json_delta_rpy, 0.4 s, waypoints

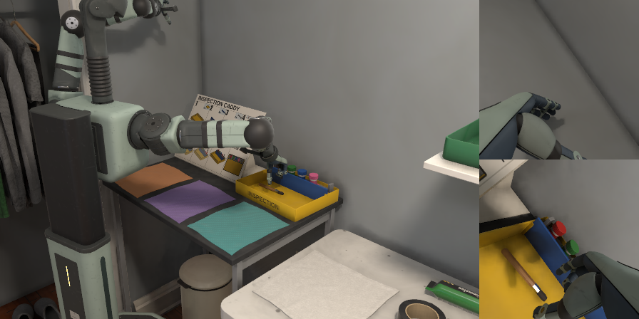R 474 -397 67, 0 -2 -100, 98 -21 1, 37, tips 12 6 106, 14 74 106, 5 38 77, -8 34 56. L 546 137 630, 79 18 -58, -44 -49 -75, 80, tips 12 7 104, 18 -85 106, 3 -86 105, -11 -86 102. Base. Camera -872 -1075 757, 79 49 -38, 53 -85 0

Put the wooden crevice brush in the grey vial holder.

{"right": {"position": {"x": 0.0, "y": 0.0, "z": -0.1}, "grip": 1.00, "thumb": {"thumb_x": 0.0, "thumb_y": -17.0, "thumb_z": -2.0}, "index": {"index_x": 6.0, "index_y": 15.4, "index_z": -2.0}, "middle": {"middle_x": 0.3, "middle_y": 52.4, "middle_z": 28.6}, "ring": {"ring_x": 0.0, "ring_y": 0.0, "ring_z": 0.1}}, "left": {"thumb": {"thumb_x": 0.0, "thumb_y": -0.1, "thumb_z": 0.0}, "index": {"index_x": 0.0, "index_y": -0.1, "index_z": -0.7}, "middle": {"middle_x": 0.1, "middle_y": -0.3, "middle_z": -0.1}, "ring": {"ring_x": 0.0, "ring_y": -0.1, "ring_z": 0.0}}, "base": {"forward": 0.0, "left": 0.1, "turn_left": 0.0}}
